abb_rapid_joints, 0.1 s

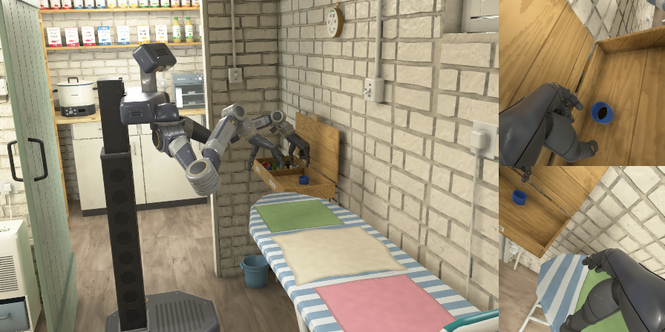R joints 70 76 -60 123 66 -96 41, 423 -265 177, 0 0 -100, 100 0 0, 96, tips 15 -12 123, 21 106 124, 4 106 125, -13 107 122, -28 104 102. L joints 8 67 -37 51 49 -75 -23, 673 53 85, 1 1 -100, -71 71 0, 37, tips 15 -11 124, 15 -83 125, 7 -43 74, -10 -40 66, -22 -39 60. Torso joints 498. Base. Camera -20 -1925 651, 22 94 -26, 97 -23 -3
T_ROB_R: MoveAbsJ [70.5,76.0,-60.3,123.4,66.4,-95.9,40.9], vmax, fine, tool0;
T_ROB_R: g_MoveTo 96.0;
T_ROB_R: Set_thumb [14.9,-12.0,123.1];
T_ROB_R: Set_index [21.1,105.6,124.2];
T_ROB_R: Set_middle [3.9,106.3,125.3];
T_ROB_R: Set_ring [-12.5,106.7,121.6];
T_ROB_R: Set_little [-28.1,104.4,102.2];
T_ROB_L: MoveAbsJ [7.5,67.2,-36.5,51.3,49.1,-75.2,-22.7], vmax, fine, tool0;
T_ROB_L: g_MoveTo 37.3;
T_ROB_L: Set_thumb [15.1,-10.7,124.1];
T_ROB_L: Set_index [15.0,-82.8,125.3];
T_ROB_L: Set_middle [6.6,-43.1,73.9];
T_ROB_L: Set_ring [-9.9,-40.1,66.1];
T_ROB_L: Set_little [-21.6,-38.8,59.7];
Set_torso [498.4];
Set_base [0.0,0.0,0.0];

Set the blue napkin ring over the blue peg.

T_ROB_L: MoveAbsJ [3.4,67.3,-36.6,46.2,48.3,-71.2,-22.4], vmax, fine, tool0;
T_ROB_L: g_MoveTo 37.2;
T_ROB_L: Set_thumb [15.2,-10.3,124.1];
T_ROB_L: Set_index [15.1,-83.0,125.3];
T_ROB_L: Set_ring [-10.0,-40.1,65.8];
T_ROB_L: Set_little [-21.4,-38.8,59.8];
Set_base [0.0,0.1,0.0];
